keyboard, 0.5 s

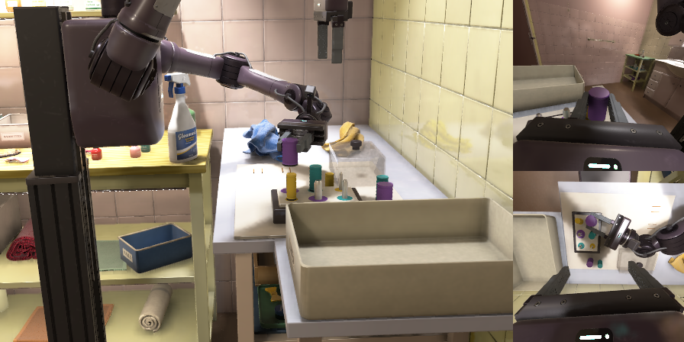R 157 108 1250, 0 100 0, -13 0 99, 110. L 70 303 1222, -36 13 -93, -93 0 36, 34. Base. Camera 457, -1 28 96, 100 2 0

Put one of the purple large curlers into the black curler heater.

L> a1 f9 x7
